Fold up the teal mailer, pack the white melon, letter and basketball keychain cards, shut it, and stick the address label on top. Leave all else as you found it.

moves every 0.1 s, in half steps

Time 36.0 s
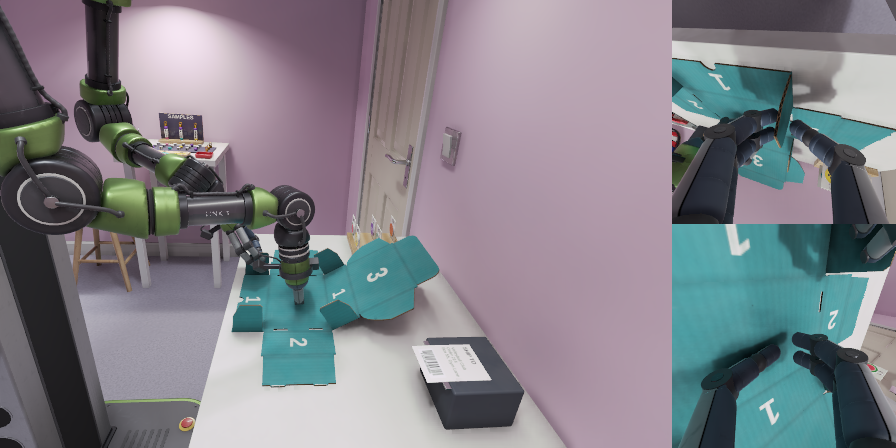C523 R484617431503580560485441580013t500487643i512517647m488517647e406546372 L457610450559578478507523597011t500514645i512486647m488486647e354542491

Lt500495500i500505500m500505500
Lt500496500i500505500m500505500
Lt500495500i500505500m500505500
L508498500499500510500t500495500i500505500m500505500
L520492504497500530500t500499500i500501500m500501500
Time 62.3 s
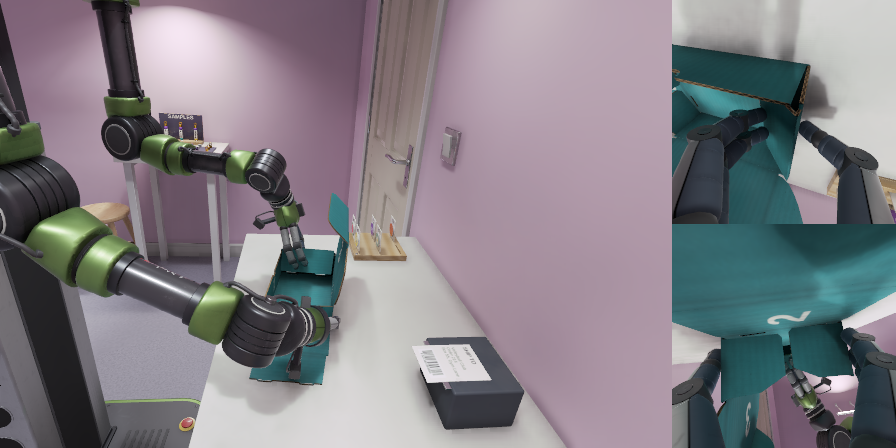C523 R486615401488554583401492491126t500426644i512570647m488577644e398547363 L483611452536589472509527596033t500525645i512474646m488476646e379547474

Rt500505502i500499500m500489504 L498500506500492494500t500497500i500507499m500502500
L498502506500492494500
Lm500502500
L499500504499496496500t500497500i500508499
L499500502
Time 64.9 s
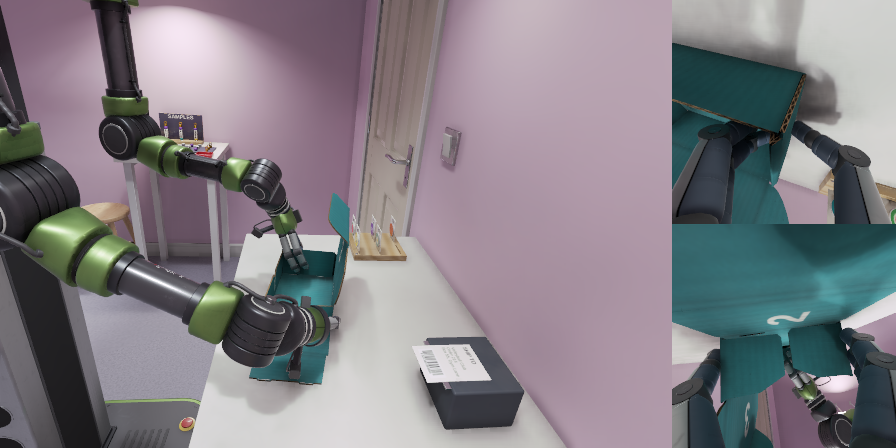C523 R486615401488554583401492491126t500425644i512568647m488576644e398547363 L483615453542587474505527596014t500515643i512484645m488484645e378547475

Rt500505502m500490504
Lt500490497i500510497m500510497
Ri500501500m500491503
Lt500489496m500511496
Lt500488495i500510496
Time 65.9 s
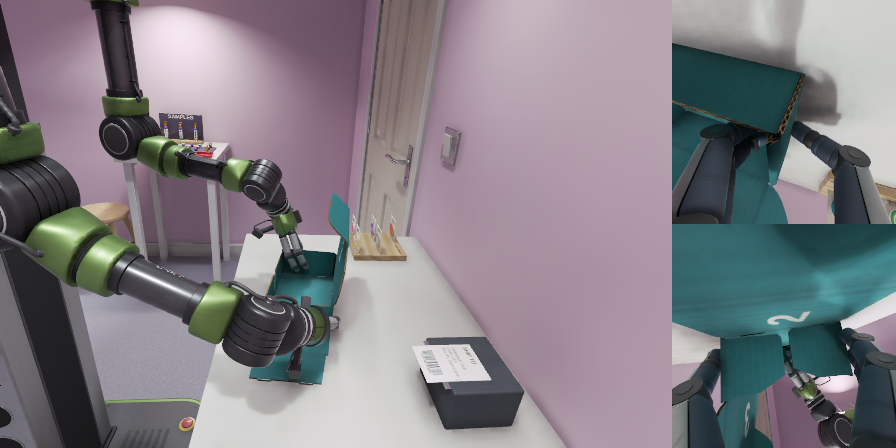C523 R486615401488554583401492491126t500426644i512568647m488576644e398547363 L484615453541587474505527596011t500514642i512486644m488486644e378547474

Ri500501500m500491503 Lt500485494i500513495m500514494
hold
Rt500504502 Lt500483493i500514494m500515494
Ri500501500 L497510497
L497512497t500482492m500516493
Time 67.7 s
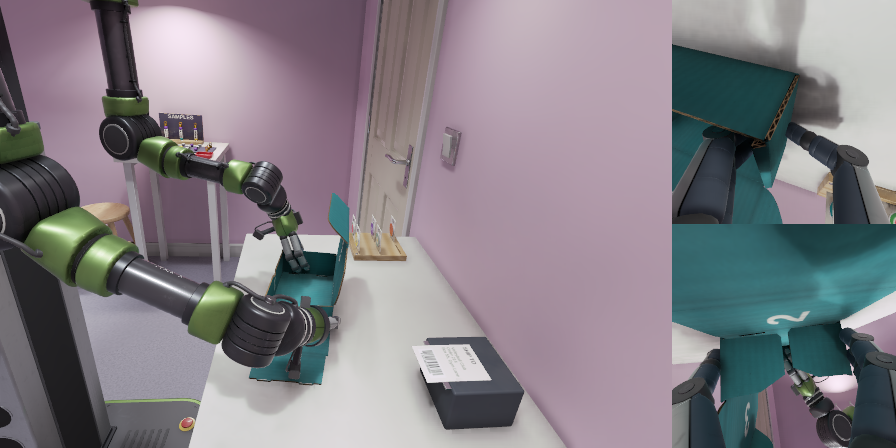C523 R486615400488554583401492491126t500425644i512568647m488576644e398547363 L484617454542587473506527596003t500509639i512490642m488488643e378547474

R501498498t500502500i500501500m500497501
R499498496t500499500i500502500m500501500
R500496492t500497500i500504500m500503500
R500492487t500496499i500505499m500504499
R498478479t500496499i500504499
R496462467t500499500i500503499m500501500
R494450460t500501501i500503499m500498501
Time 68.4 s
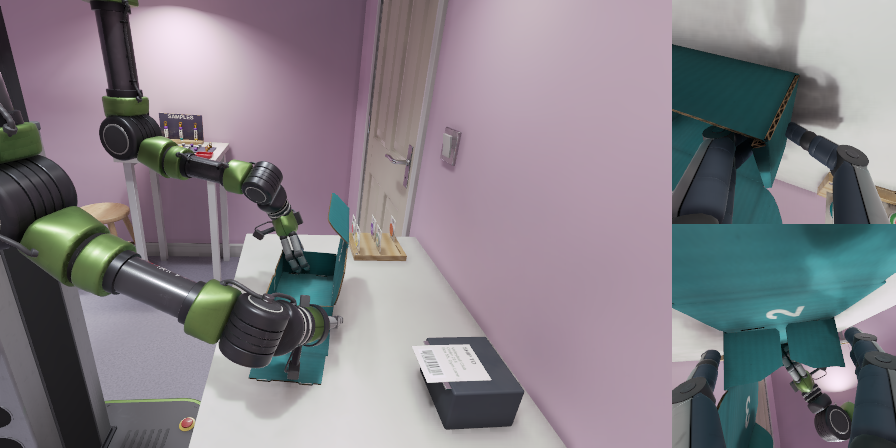C523 R486612397488554583401492491126t500420643i512573647m488581643e397547363 L484617454542587473506527596003t500509639i512490642m488488643e378547474

R492448460503502499500t500506503i500496500m500493503
R485460474511514491500t500514502i500487500m500485503
R477474493522530482500t500515501
R467486511532544477500t500512500i500489500m500489501
R464490520537552476500t500511500i500489500m500488500
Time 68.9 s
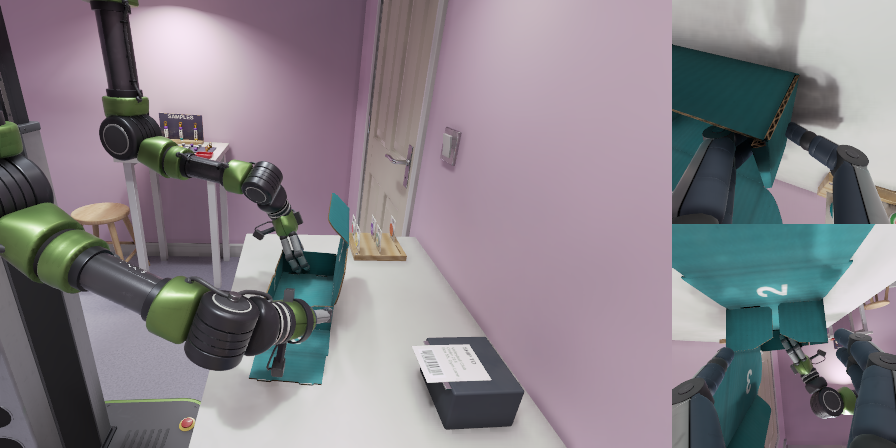C523 R483605393499549587400498500113t500434646i512562647m488566647e386547365 L484617454542587473506527596003t500509639i512490642m488488643e378547474

R464490528536556480500t500512500i500488500m500489500
R466488535534556485500t500512500i500488500m500489500
R468488540532554493500t500511500i500488500m500489500
R473486546529550503500t500511500i500501500m500489500
R478486556528542519500t500504500m500489500
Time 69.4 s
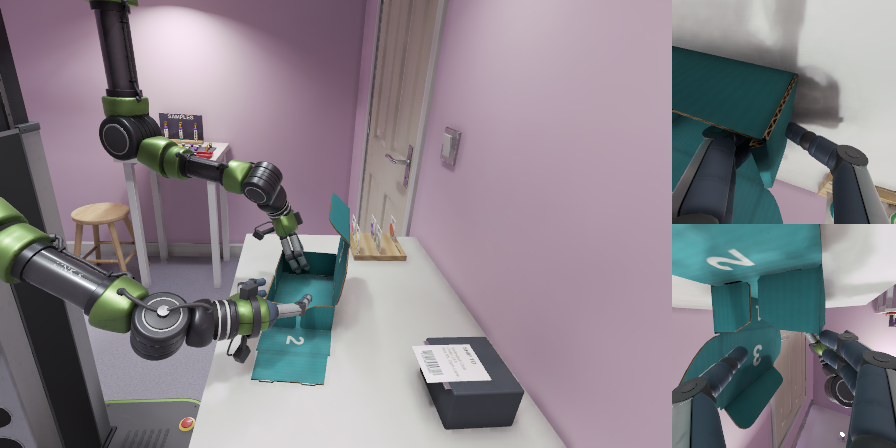C523 R478602400537526589407506536081t500451646i512546647m488550647e366544366 L484617454542587473506527596003t500508639i512490642m488488643e378547474

R483484568527532534500t500504500m500495500
R491480581529524547500t500503500m500496500
R498478594531520556500t500508499i500492500m500496499
R511474606532520558500t500502500i500496500m500498500
R521472613531522560500i500495500
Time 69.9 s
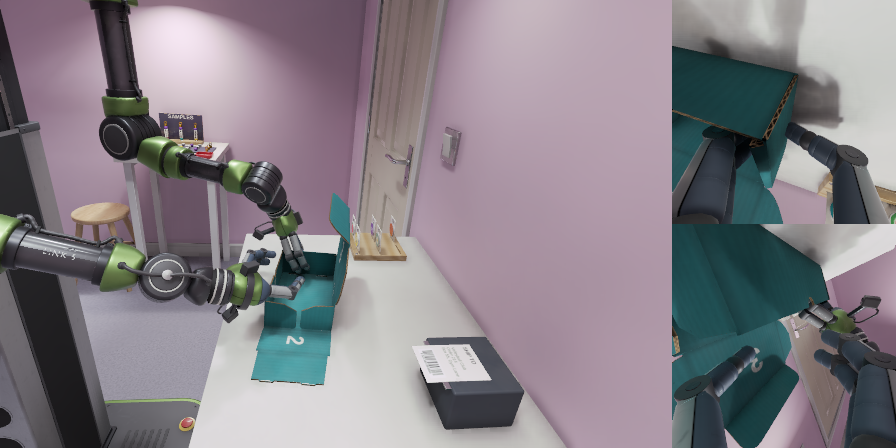C523 R477597417549520585421470553067t500460645i512547647m488541646e363542354 L484617454542587473506527596003t500508639i512490642m488488643e378547474

R531472615530522560500i500495500
R536476612526518563500
R538478606526508565500t500501500i500499500m500499500
R540480600525500567500t500500499i500497500m500499500
R539480596526490565500t500500499m500500499
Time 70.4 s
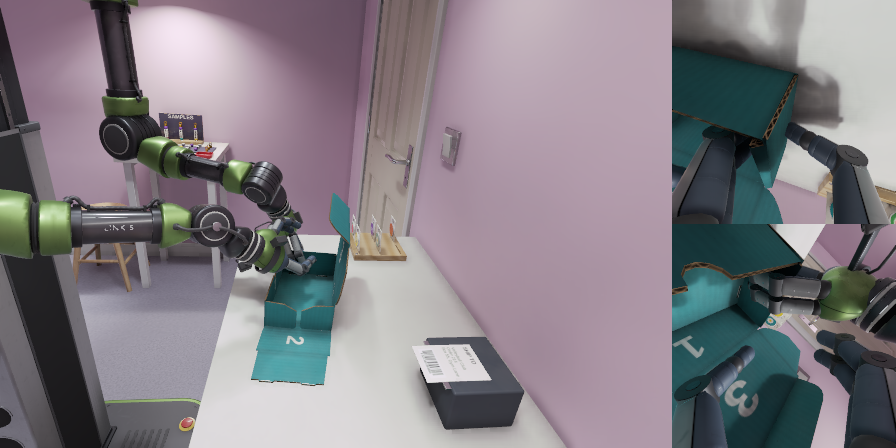C523 R484593437551524583445435552067t500458646i512543647m488541647e378546356 L484617454542587473505527596003t500508639i512490642m488487643e378547474

R543480591526484565500t500499500m500501500
R544480587529478561500i500499500m500501500
R544480581528474557500
R533484556521480540500
R520488531
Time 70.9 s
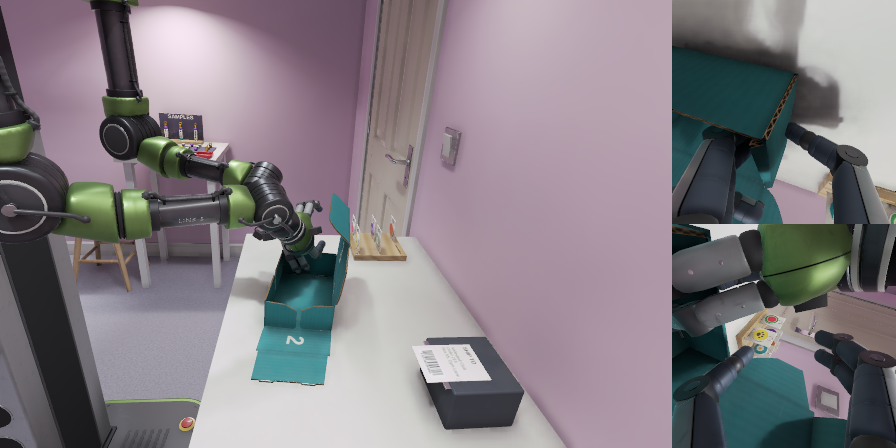C523 R493589455529524593475408531067t500457645i512541647m488541647e398547368 L484617454542587473505527596003t500508638i512489642m488487643e378547474

R507494511505494510500
hold
hold
hold
R502508513500498500500 Lt500487495i500511496m500513495
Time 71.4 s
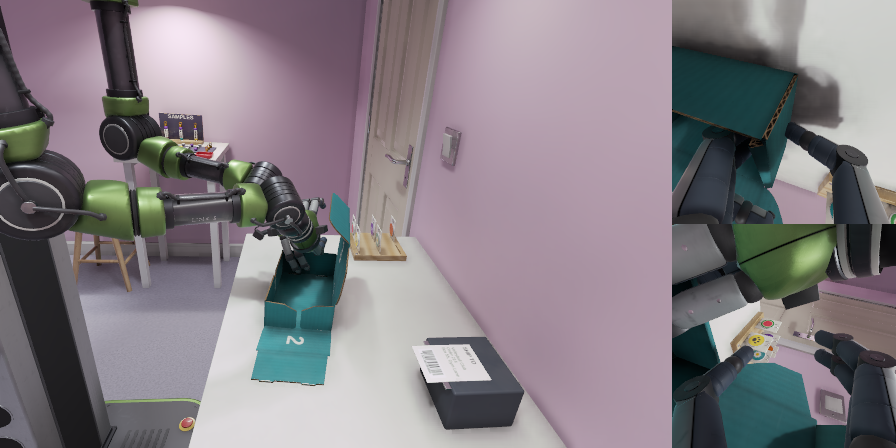C523 R493588457525523594478407528067t500457645i512541647m488541647e400546369 L484617454542587473506527596003t500508639i512489642m488487643e378547474

R502516526500496500500 Lt500492498i500507498m500509497
R503524530 Lt500496500i500504499m500506499
R502528526500496500500 Lt500498501i500502500m500504499
R502528515 Lt500500502i500501500m500503500
R500526506 Lt500500502i500500501m500502500
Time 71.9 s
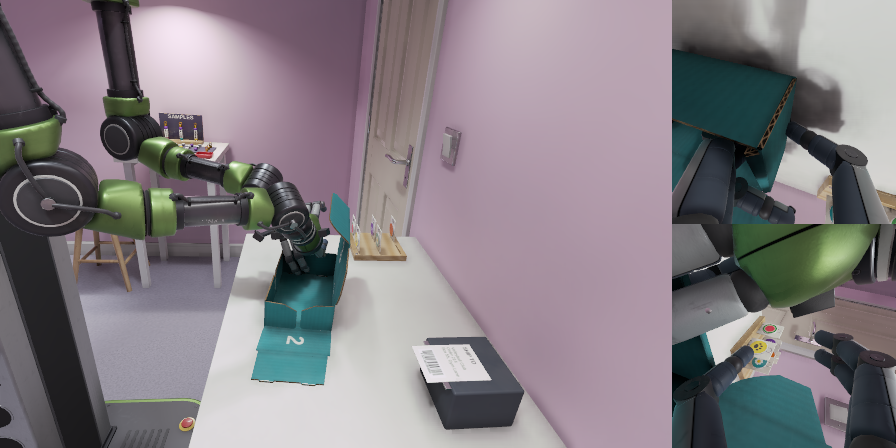C523 R494592462523522595478407528066t500458645i512541647m488541647e404546372 L484618454541587473505527596005t500510640i512488643m488487644e379547474

R496526499 Lt500498501i500501501m500503500
R497532497
R496538499t500494500 Li500500501m500502500
R496540499t500490500 Lm500501500
R496538499t500484501 L500506494499500502500i500499501
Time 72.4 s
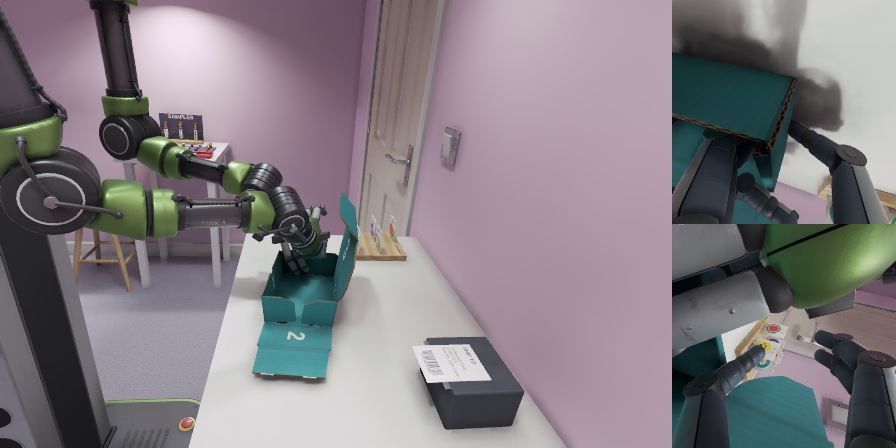C523 R495595461524524594476407529053t500472644i512541647m488541647e405545372 L484618454542587473505527596007t500512642i512489644m488487645e379547474

Rt500479501 L502504492499498502500t500497499
Rt500474501 L502500492t500499500i500500501m500501500
Rt500470500 L502496492t500501500i500499500m500499500
Rt500467500 L504492495t500501500i500497500m500497500
Rt500464499 L504488495t500502499i500496499m500496500
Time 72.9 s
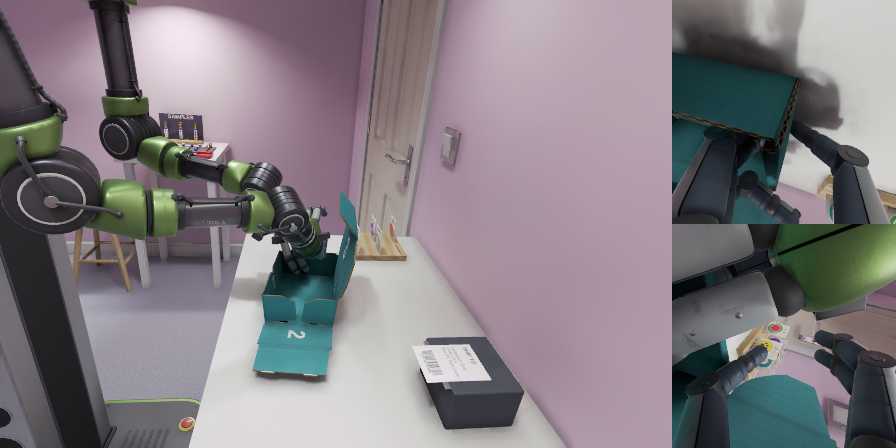C523 R495595461525525594477408530052t500473644i512541647m488541647e405546372 L483617453541587474504527596011t500515643i512488644m488487645e379547474

R494532500505496504500t500462498 L503486497i500497500
Rt500461497 L504486499500500500500i500498500
Rt500461496 L506490502
R496534501t500462496 Lt500498499
R496520501t500463495
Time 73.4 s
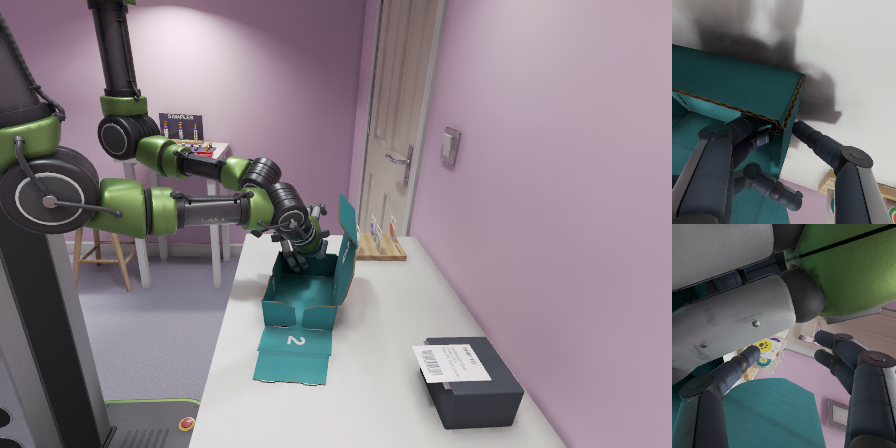C523 R495594461525526593477408532060t500464645i512541647m488541647e405546372 L483614453542587474504527596016t500517643i512485644m488484645e379547474

R496502501t500464495 Lt500498500
R496478499t500466495 Lt500498500
R493460487 L504502499t500499500
R484456443499498502500t500479495 Lt500501501i500498501m500498501
R473458397491500501500t500492498 Lt500503501i500498501
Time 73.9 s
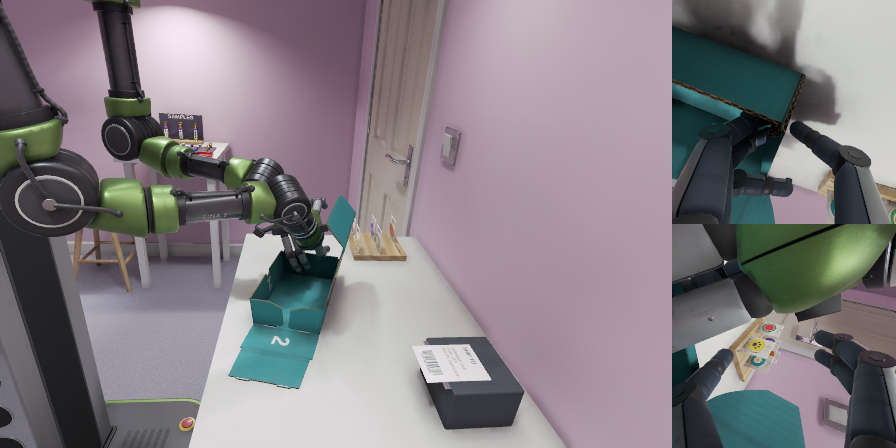C523 R495590461523525594478407530090t500435643i512541647m488541647e403546371 L484615453541587474504527596015t500515642i512485644m488482645e379547474

R464464361483500501500t500504501
R460472345479502500500t500521504 Lt500502501
R466478341477502499500t500524503
R471484338477502501500t500520502 Lm500501499
R476490337477502501500t500511501
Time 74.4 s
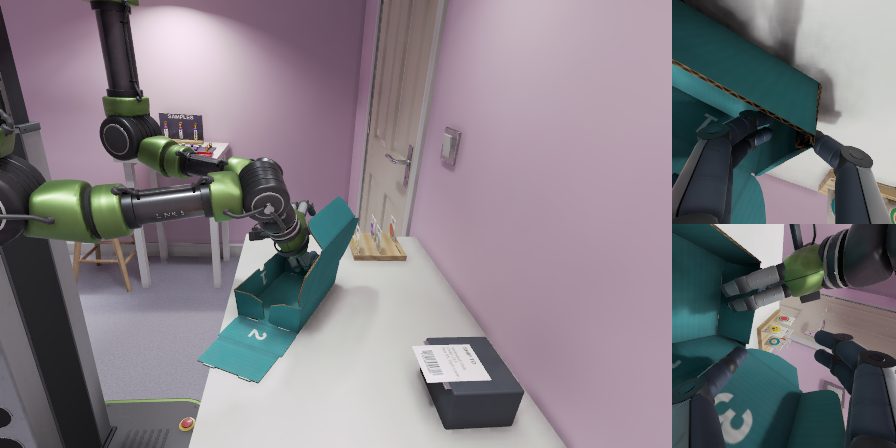C523 R487584431524538589479412543072t500453645i512541647m488541647e388547363 L484614453541587474504527596020t500519644i512483645m488480646e379547474

R480494337477502501500 Lt500499500m500502499
R482502335477500499500
R485508334477500499500t500501500 Lt500499499
R487520335477502501500 Lm500503499
R490534338475502500500 Lt500498499
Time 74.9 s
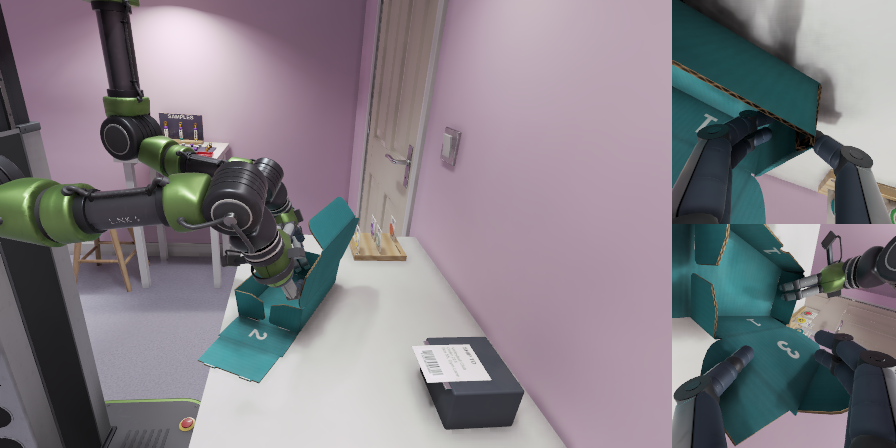C523 R484585398524551582479420556067t500458646i512541647m488541647e381547364 L484615453541587474504527596020t500519644i512483645m488480646e379547474

R495558350472502502500
R497582363470502501500
R499610382468502501500 Lm500503500
R500624406468502501500
R501598437475502500500 Lt500498500
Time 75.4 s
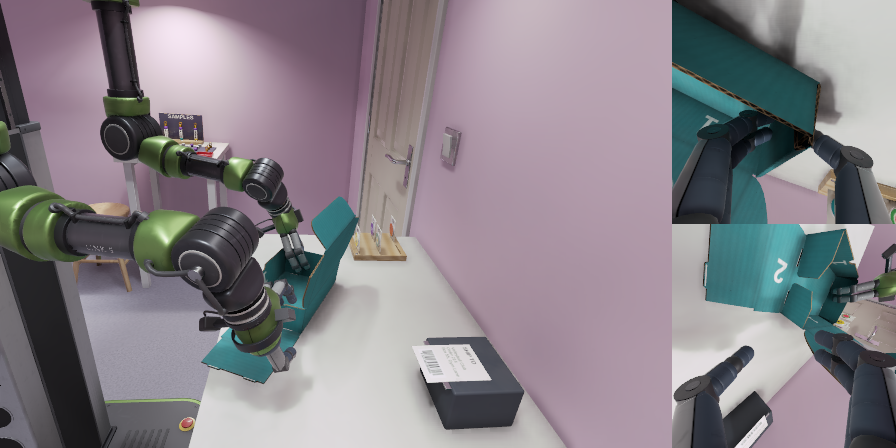C523 R483601372524566571481431570067t500458646i512541647m488541647e383547366 L484615453541587474504527596020t500518644i512483645m488481646e379547474

R500560466 Lm500504499
hold
hold
hold
hold
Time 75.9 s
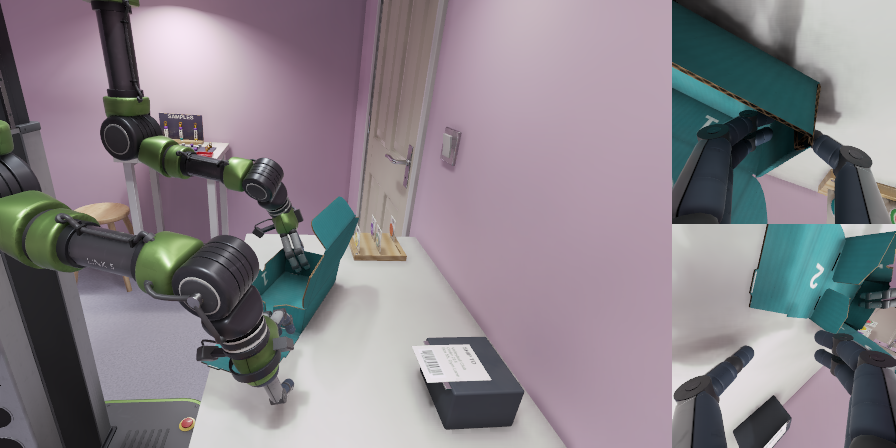C523 R483609368525571566481436575067t500458646i512541647m488541647e384547366 L484615453541587474504527596019t500518644i512483645m488481646e379547474

Lt500502501i500501501m500500501
L500502500t500503502i500501502m500498501
Lt500503501i500502501
Li500504501
Li500505500
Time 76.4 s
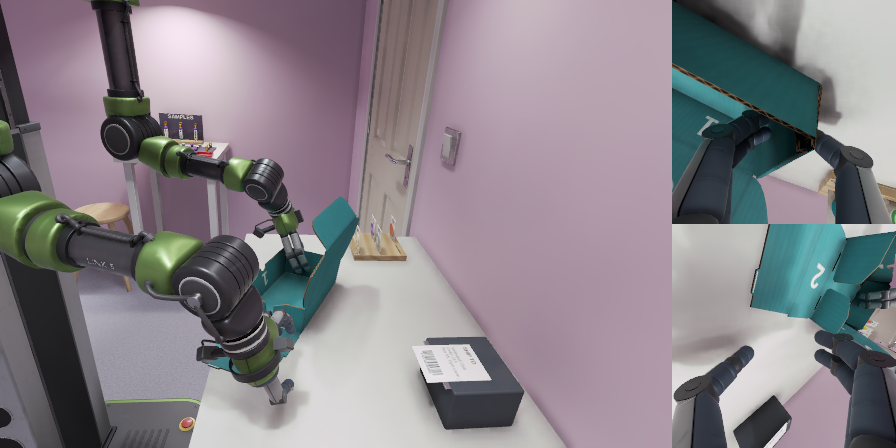C523 R483609368525571566481436575067t500458646i512541647m488541647e384547366 L484615453541587474504527596023t500521645i512485647m488479647e379547474

Li500502500
Lt500489497i500507497m500508498
Lt500482493i500512494m500514495
Lt500486495i500510496m500511497
Lt500488495i500510496m500512496
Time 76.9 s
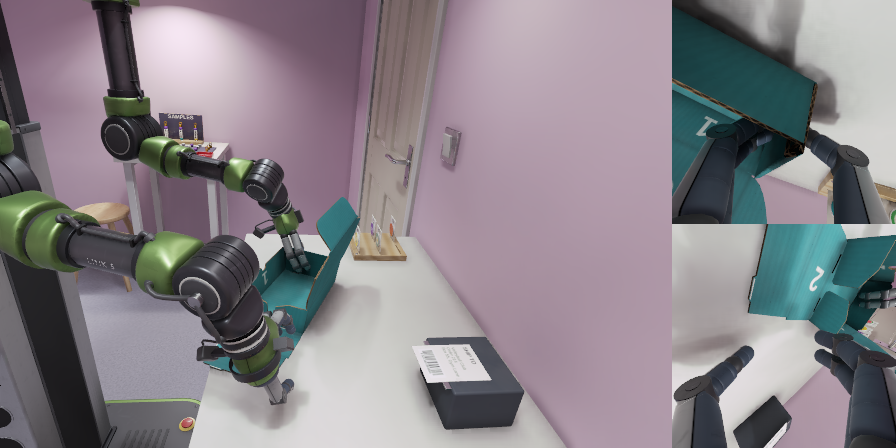C523 R483609368525571566481436575067t500458646i512541647m488541647e384547366 L484615453541587474504527596011t500514643i512490645m488483646e379547474

L491500501500496500500t500488495i500511496m500514495
R498494506 L482500503500492500500t500486494i500512495m500515494
R504472535508498500500 L475500505500490500500t500484493i500513495m500517494
R510446568515496500500 L475498507500488500500t500483493m500517494
R513426598521494500500 L475498507500488500500i500513494m500517493
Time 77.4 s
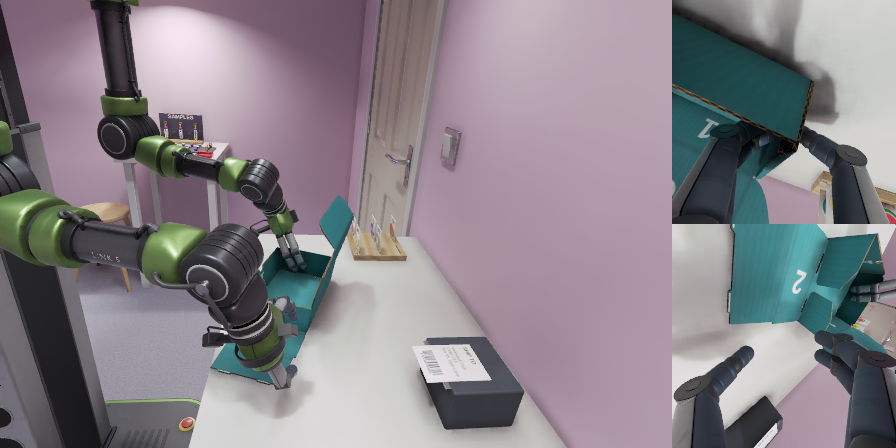C523 R484606372524569569481434573067t500458646i512541647m488541647e384547366 L481615453542587476499527596006t500512642i512493644m488486645e377547475

R513422613523494501500 L475498507500488500500t500483492i500513494m500517493
R508426622525492501500 L475500507500488500500t500483492i500514493m500518492
R504432627525492501500 L475500507500490500500t500482492i500515493
R499442632523492501500 L482502505500492500500t500482491m500519492
R494450634523494501500 L489504503t500481491i500516493
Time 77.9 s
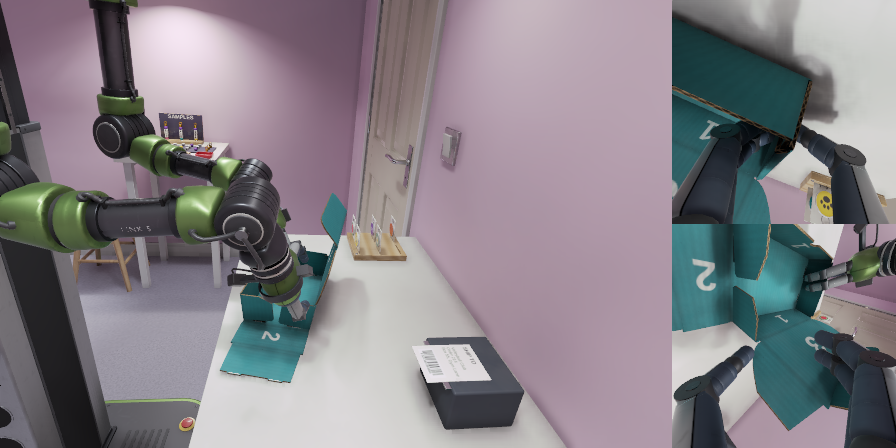C523 R487590399520556580478423560067t500458646i512541647m488541647e385547364 L477615455544587480492526596005t500511642i512493645m488486645e373547476

R489460637523494501500 L494508500t500481490i500517492m500520491
R487468636521494500500 L496510501t500480490m500521491
R484476638521494500500 L497510501
R484482638521494500500 L497512501t500478488i500519490m500523489
R488490639523494501500
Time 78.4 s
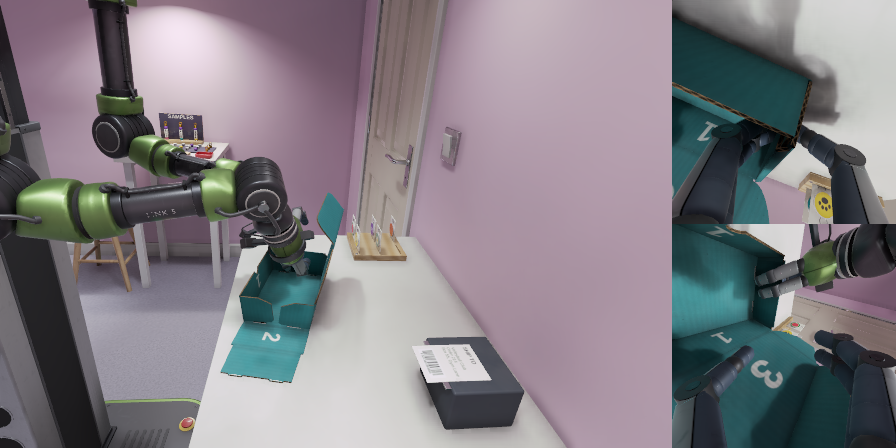C523 R485584426517544588476415547067t500458646i512541647m488541647e387547363 L477616455545587480491527596004t500511642i512493645m488486645e373547476

R490496637523494501500
R495506637523494501500
R500514634525494501500
R503524631527492502500
R507528624525492501500
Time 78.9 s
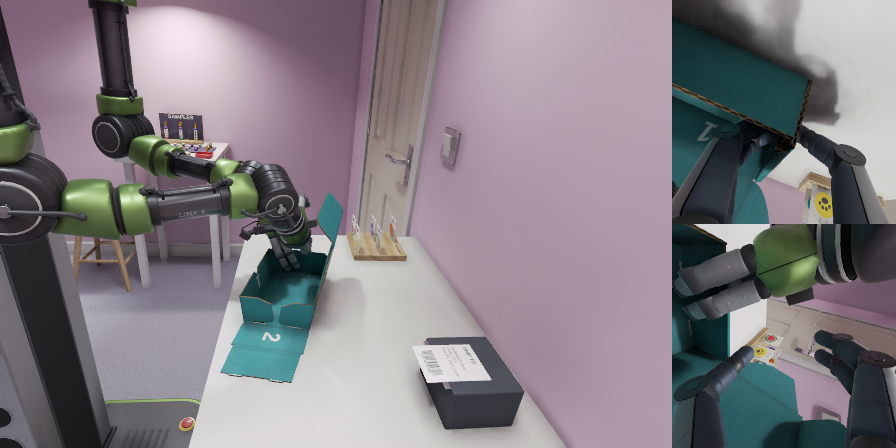C523 R485586453512529595475408531067t500458646i512541647m488541647e396547366 L477616455545587480492527596004t500511642i512493645m488486645e373547476

R506524588518494502500
R505514550
R502506520504500499500
R501502504
hold
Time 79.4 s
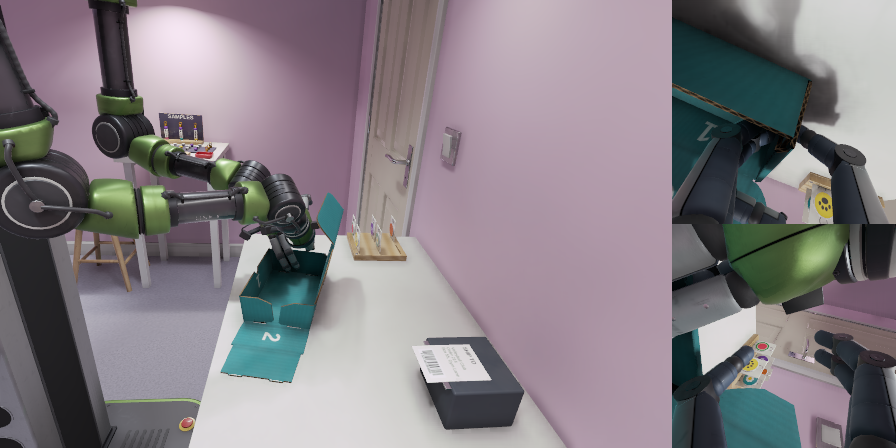C523 R486588462510523597474407525067t500458646i512541647m488541647e401546370 L477616455545587480492527596004t500511642i512493645m488486645e373547476

hold
R504506501500516500500 Lt500479490
R508512502500530500500
R510520503500538500500
R510524503501534498500
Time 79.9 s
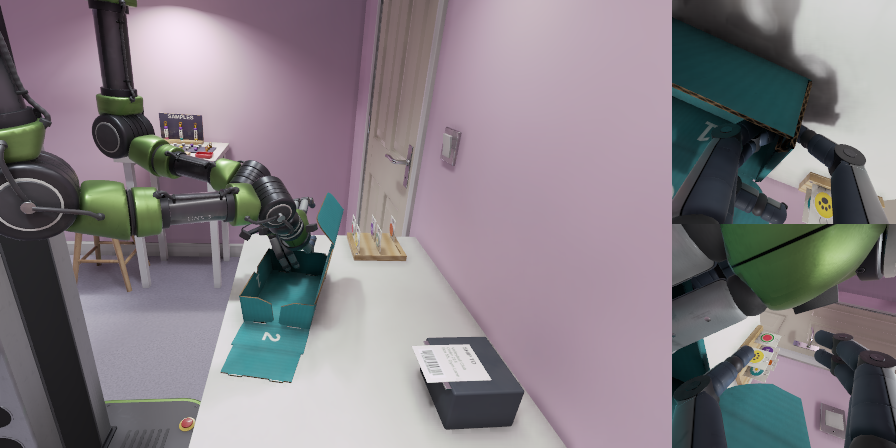C523 R487591462524523594478407529067t500458646i512541647m488541647e399547369 L477616455545587480492527596004t500511642i512493645m488486645e373547476

R508524502500524500500
R504524501
R502520501 Lm500524488
R500524500
R497522501502500501500t500495500
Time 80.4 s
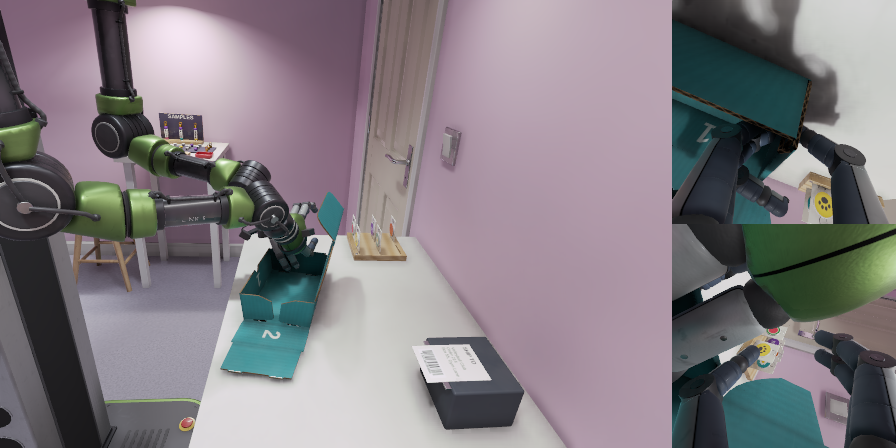C523 R488593462532524592480407531059t500465645i512541647m488541647e398547369 L477616455545587480492527596004t500511642i512493645m488487645e373547476

Rt500492500
Rt500488500
Rt500486500
R498516499t500484500
Rt500483500
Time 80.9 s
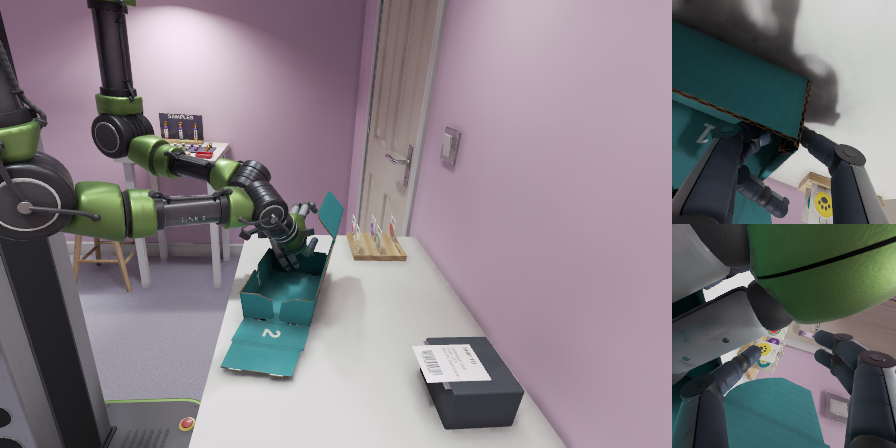C523 R488594462533524591480407532058t500466645i512541647m488541647e398547369 L477616455545587480492527596004t500511643i512493645m488487645e373547476

Rt500481500
Rt500480500 Lt500480490i500517491m500522489
Rt500480499 L498510499t500486494i500513494m500518492
Rt500480499 Lt500491497i500509496m500514494
Rt500480498 L498508499t500494499i500506498m500511496
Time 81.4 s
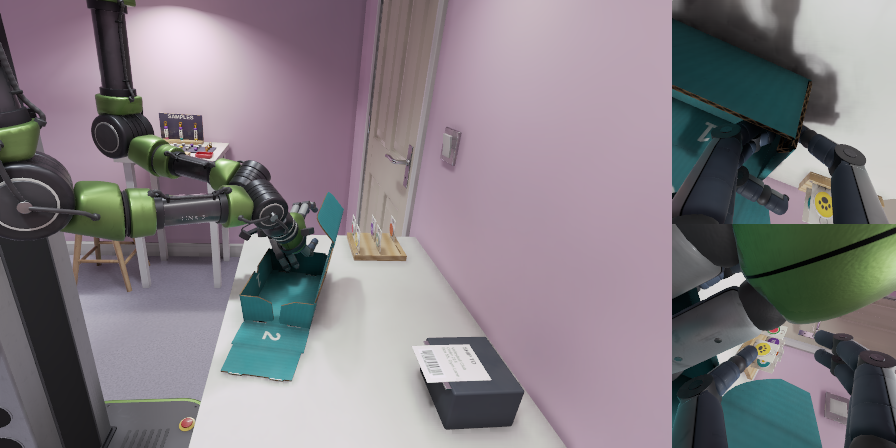C523 R488593462533525591480407532063t500462646i512541647m488541647e398547369 L477616455545587480492527596005t500512643i512493645m488487645e373547476

Rt500480498 Lt500496500i500504499m500509497
Rt500479498 Lt500497500m500508497
L499506502t500498500i500504498
Rt500480498 Li500503499m500508497
Rt500480498 Lt500499500m500507497
Rt500479498 Li500502499
Lm500506498
Rt500479498
L500506500
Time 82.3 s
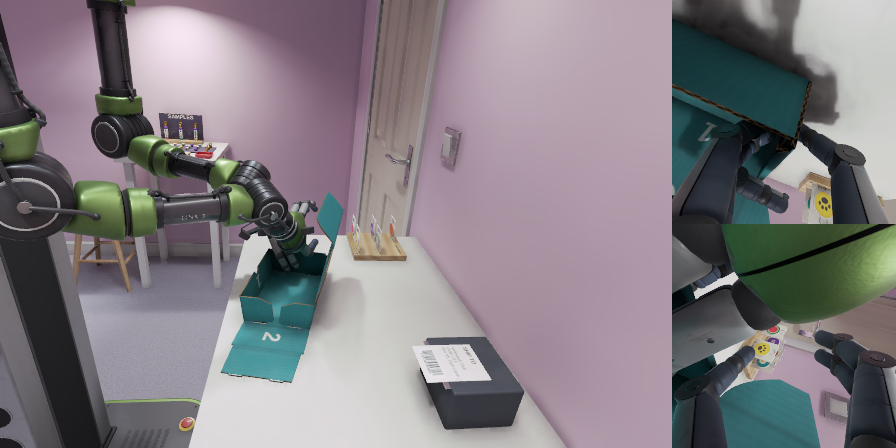C523 R488593463533525591481407532066t500459646i512541647m488541647e398547369 L476616455544587480491527596007t500513644i512492645m488486646e373547476

Lt500499500i500502499m500505498
Rt500479497 Li500501500m500502499
L499504502t500501500i500499500m500499500
L499502502t500502500i500498500m500498500
L502500501t500503500i500497500m500497500
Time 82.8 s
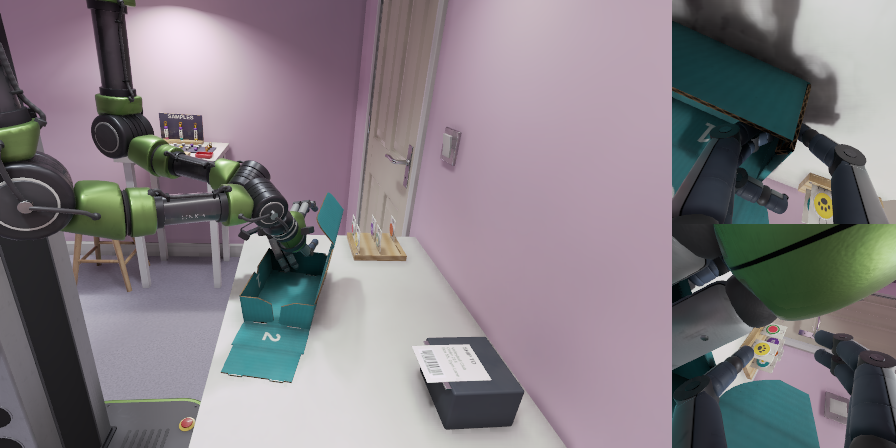C523 R488593463533525591481407532067t500458645i512541647m488541647e398547369 L476616455544587480491526596009t500514645i512491646m488485646e373547476

L502498501t500503500i500497500m500497500
Lt500502500
L504498501
hold
Li500500499
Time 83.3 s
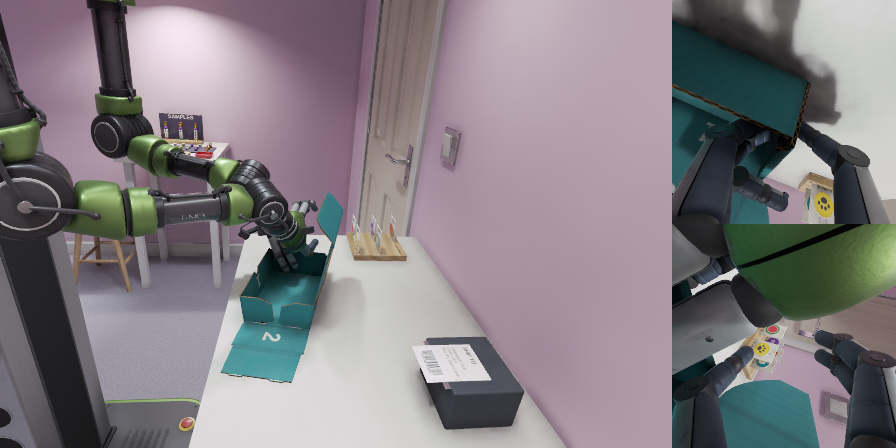C523 R488593463533525591481407532067t500457645i512541647m488541647e398547369 L476616455544587480491527596016t500517645i512487646m488481646e373547476

Rt500481498
Li500501499
hold
hold
Lm500501500
hold
L506502500i500502500
L506504500m500501499
Rt500482498
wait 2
R499520497
R499512497
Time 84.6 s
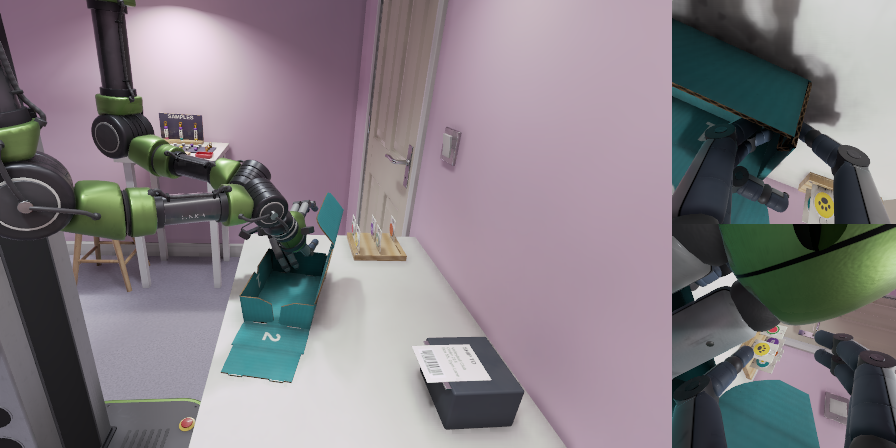C523 R488593463533525591481407532067t500457646i512541647m488541647e398547369 L476616455544587480491527596016t500517645i512488646m488481645e374547476

R499506497 Lm500501500
R499498497t500483498 Li500501499
R497482495t500485498
R496466486503496499500t500489498
R490466457495496496500t500494499
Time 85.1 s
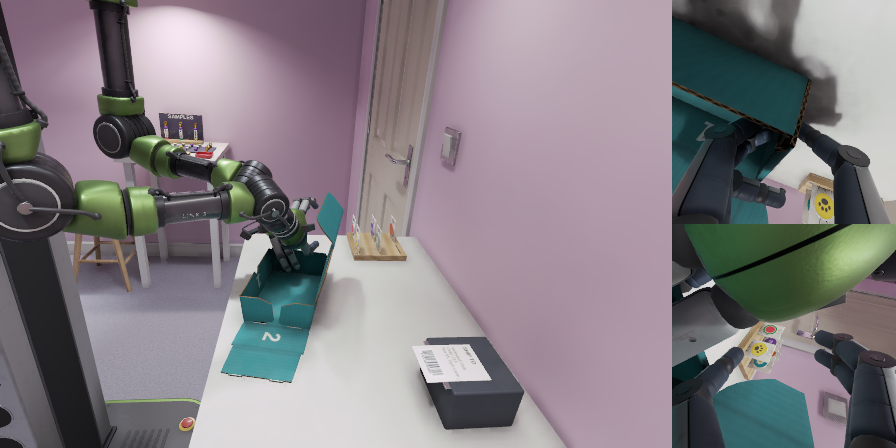C523 R488590463532524592481407531081t500444644i512541647m488541647e397547368 L477616455544588480491527596015t500517645i512488645m488482645e374547476

R483472426486494491500t500494499i500509500m500509500 Li500501500
R475484400481494488500t500495501i500518500m500517500 Lm500500501
R474492389477494487500t500489501i500525500m500524500
R475496385475496486500t500484501i500527499m500527499 Lt500499499i500501500
R478498384475496486500t500478495i500526494m500528494
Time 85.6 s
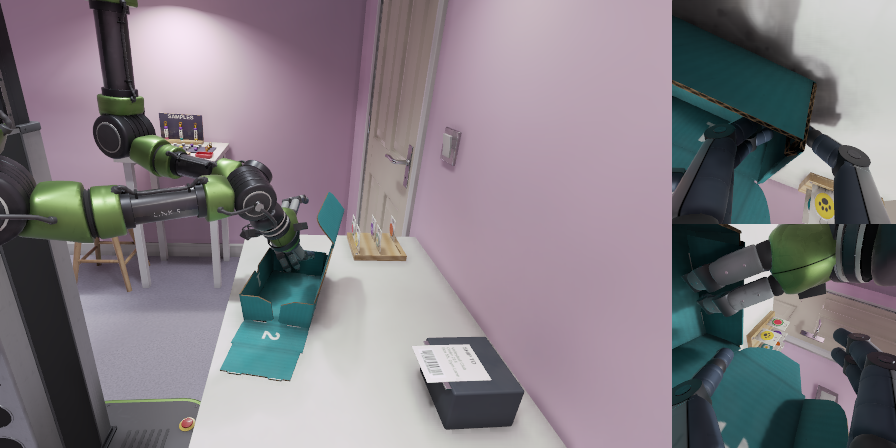C523 R484587445531533589473413542118t500431645i512566647m488565647e386547362 L477616455544588480491527596016t500518645i512488645m488481646e373547476

R478500382474496488500t500476488i500527487m500527487 Lm500500499
R481500381474494488500t500482488m500519488 Lt500498500
R483502381474494488500t500489492 Li500501500
R485504380475496486500
R488508379475496486500
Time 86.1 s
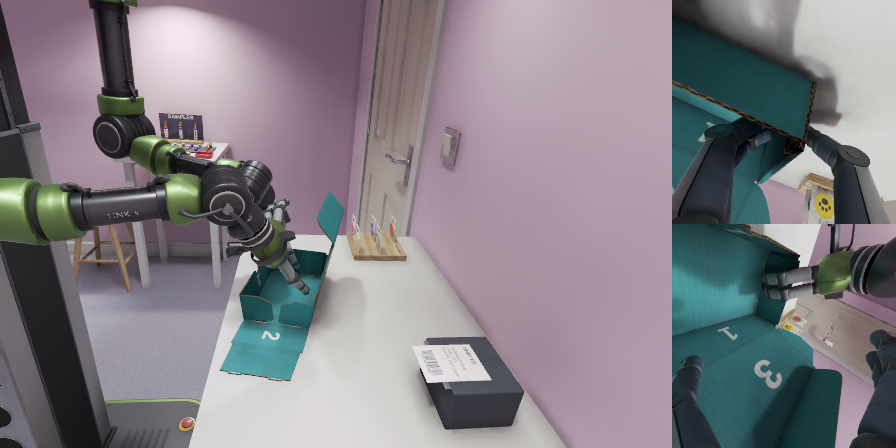C523 R480587421531546583465424555126t500406633i512592635m488593634e374546359 L477616455544588480491527596016t500517645i512488646m488481645e373547476

R493508376475496486500
R495510375474496488500
R496510373473496487500
R498510374473496487500
R500512374473496487500
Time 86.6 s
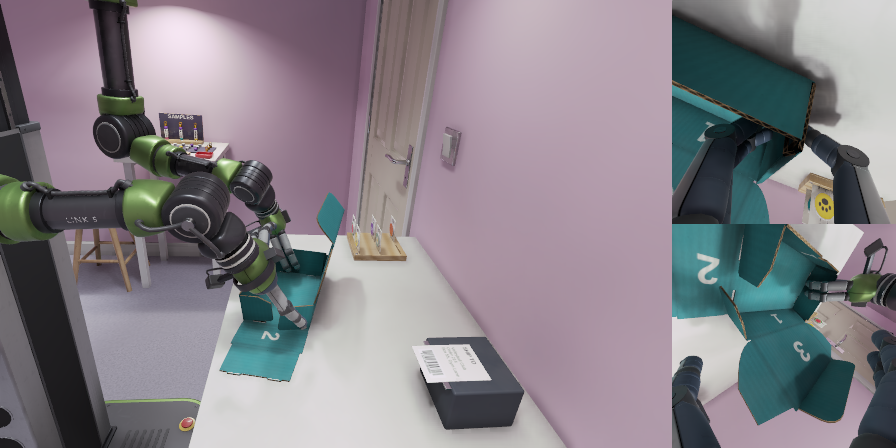C523 R479589396533557575457438566126t500406633i512593634m488593634e367544363 L477616455544588480491527596015t500517645i512487646m488481645e374547476

R502514373474496488500
R505514376473498485500
R520514397466508481500
R535514423460522475500
R547514443454530467500 Lt500499499i500502499
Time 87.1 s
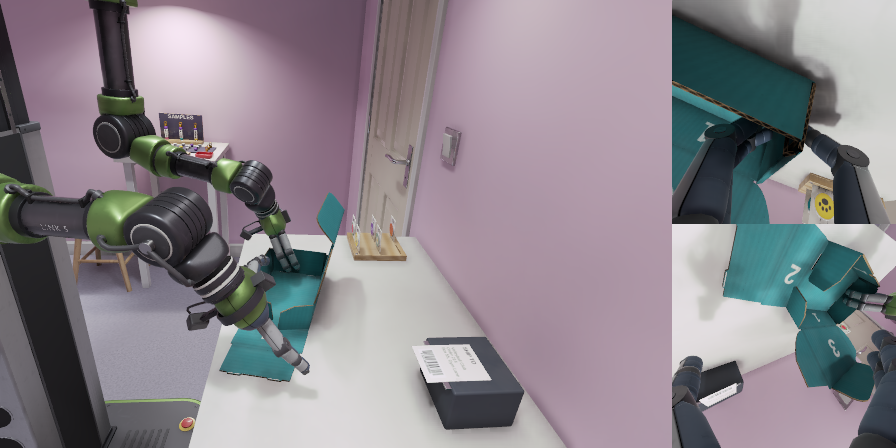C523 R482593373541568561453458578126t500406633i512593634m488593634e366544369 L477616455544588480491527596015t500517645i512488646m488481645e374547476

R552514455454530458500
R549514463456522453500
R548516469460512448500 Li500502500
R543518476465498445500
R536522484471486447500
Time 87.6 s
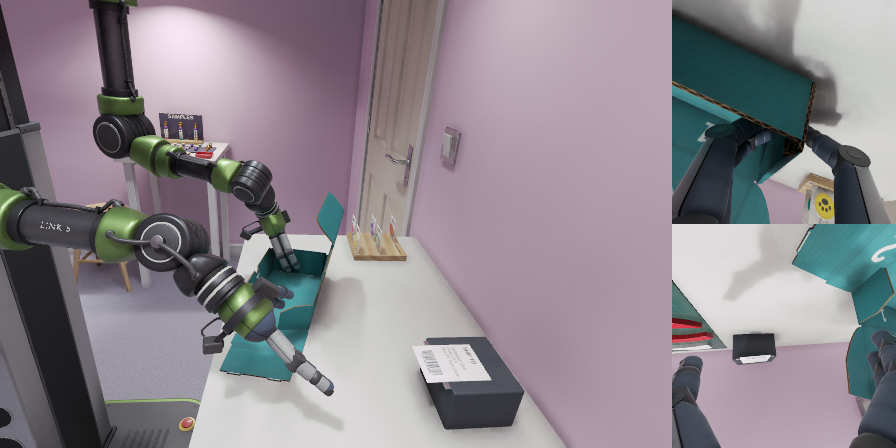C523 R492596363568565533459497591126t500406633i512593634m488593634e362543366 L477616455544588480491527596015t500517644i512488646m488481645e374547476

R522528496480468452500 Lt500499500
R507534511487454460500
R488538526492444466500 Lm500502500
R471538539495440469500 Lm500503500
R457532549502438480500 Li500501499
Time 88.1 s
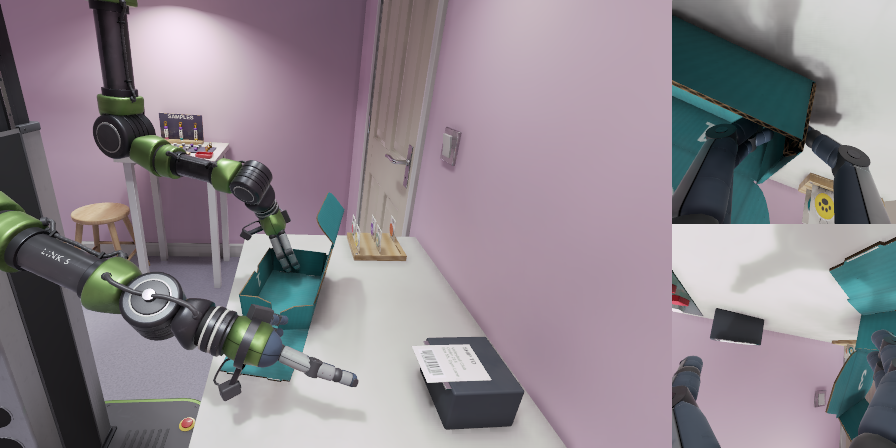C523 R494602365573549548437521575126t500406633i512593634m488593634e366544370 L477616455544588480491527596015t500517644i512488646m488482645e374547476

R446528559506436494500
R442524564509436511500
R440524565509436524500 Lm500502500
R441522561506438535500 Lt500499500
R442520559502442540500
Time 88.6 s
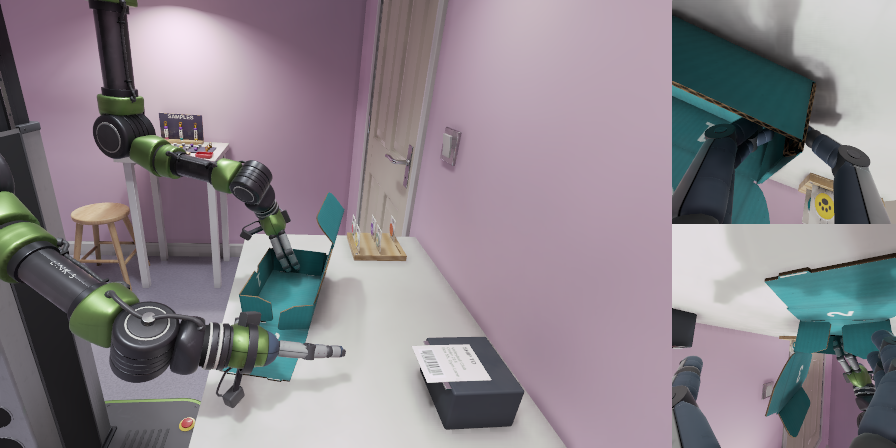C523 R485607377548547574413516547126t500406633i512593634m488593634e371545372 L477616455544588480491527596014t500517644i512488645m488483646e374547476

R445516556496444545500
R447516555494448546500 Lm500503499
R461510538493462536500
R476506522 Li500500501
R489500509497490510500
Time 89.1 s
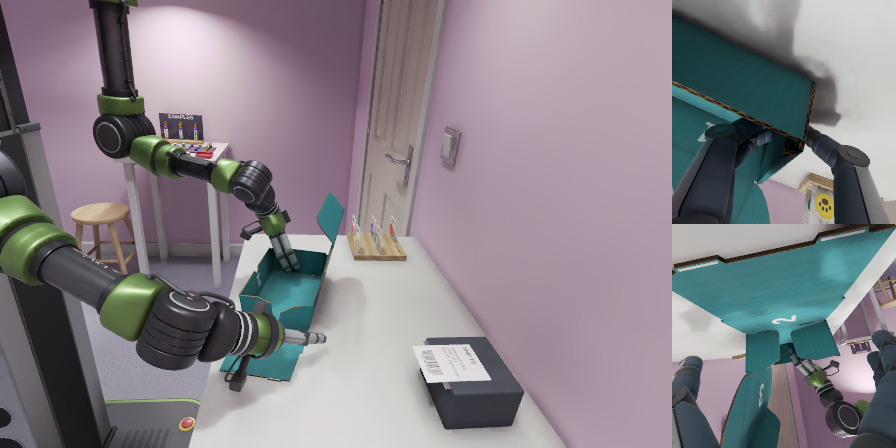C523 R474611388505556583401490514126t500406633i512593634m488593634e377546368 L477616455544588480491526596014t500517645i512488645m488483646e374547476

hold
hold
hold
R499504529499502497500t500501500
R501506557500502494500m500499500 Li500500499m500503499
